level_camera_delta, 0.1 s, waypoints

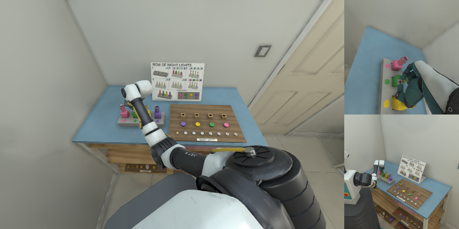R -233 534 495, 1 100 -1, -86 2 52, 6, tips 18 32 107, 18 61 108, 6 44 64, -10 41 58, -22 41 52. Base. Head -32 49. Camera 680, 0 76 65, 100 0 0

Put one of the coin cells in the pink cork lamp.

R448487529500500502494t501502498i501496498m500500500r501499501l501499501 B500500500 E501500
